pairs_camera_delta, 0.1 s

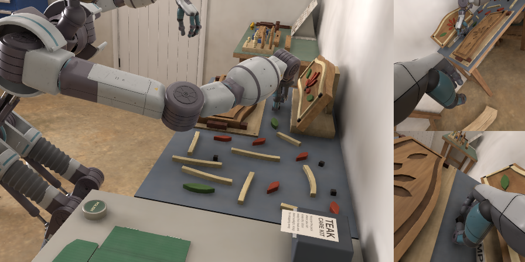R 321 -93 1609, -4 88 48, 38 -42 82, 14, tips 24 34 133, 26 82 135, 8 55 91. L -48 -479 1963, -6 90 44, -79 -31 53, 26, tips 22 -35 153, 30 -81 154, 6 -81 154. Camera 609, 6 -90 -44

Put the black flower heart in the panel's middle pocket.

R: position x=+0 y=+2 z=+1 rotation rx=+0.1 ry=+0.0 rz=+0.0 grip=-1 thumb thumb_x=+0 thumb_y=+0 thumb_z=+1 index index_x=+0 index_y=+0 index_z=+1 middle middle_x=+0 middle_y=+0 middle_z=+1 | L: position x=+0 y=+0 z=+0 grip=-1 thumb thumb_x=+0 thumb_y=+0 thumb_z=+0 index index_x=+0 index_y=+1 index_z=-1 middle middle_x=+0 middle_y=+0 middle_z=+0
